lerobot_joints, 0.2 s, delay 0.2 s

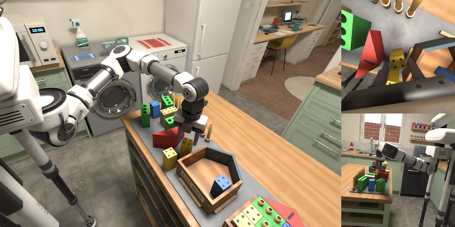R joints -32 108 83 111 71 90 67, 639 -202 106, 0 0 -100, 54 -84 0, 51. Torso joints 607. Base. Camera 316 -536 606, 45 63 -63, 83 -55 4
{"j1.pos": -31.5, "j2.pos": 107.7, "j3.pos": 83.3, "j4.pos": 111.3, "j5.pos": 70.9, "j6.pos": 89.6, "j7.pos": 66.7, "grip.pos": 46, "t1.pos": 606.7, "forward.pos": 0.0, "left.pos": 0.0, "turn_left.pos": 0.0}

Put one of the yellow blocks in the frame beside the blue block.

{"j1.pos": -31.4, "j2.pos": 106.9, "j3.pos": 84.5, "j4.pos": 111.9, "j5.pos": 72.0, "j6.pos": 88.7, "j7.pos": 66.4, "grip.pos": 46, "t1.pos": 606.7, "forward.pos": 0.0, "left.pos": 0.1, "turn_left.pos": 0.0}
